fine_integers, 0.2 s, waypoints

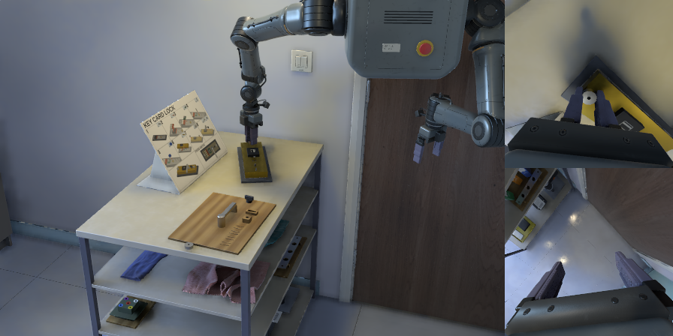R 235 -176 107, 9 7 -99, 63 -78 1, 94. L 464 487 54, 0 0 -100, -77 -63 0, 25. Base. Camera -1853 307 1040, 90 7 -43, 7 -100 -1
23538,-17584,10705,-29273,-10399,-1727,9400,46387,48669,5440,-28369,13438,-21,2477,0,0,0

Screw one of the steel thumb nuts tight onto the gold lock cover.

23528,-17569,10704,-29271,-10399,-1726,9400,46387,48670,5440,-25919,17712,-27,3976,-2,-9,0
